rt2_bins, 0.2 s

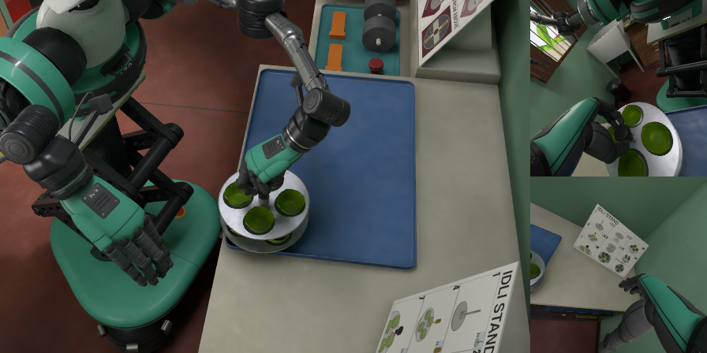R 448 -394 319, 0 0 -100, 99 -10 0, 96, tips 15 -12 123, 21 106 124, 4 106 125, -13 107 122, -28 104 102. L 507 -94 140, -1 -1 -100, 75 66 -2, 27, tips 15 -26 124, 23 -68 125, 5 -67 125, -10 -42 56, -22 -42 51. Base. Camera 827 -714 1073, -28 54 -79, 90 44 -1

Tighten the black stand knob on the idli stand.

0 128 128 128 128 128 128 0 128 128 128 128 128 128 128 128 128 128 128 128 128 128 128 128 128 129 127 128 109 177 128 129 128 128 127 128 128 127 128 128 128 128 128 128 128 128 128 128
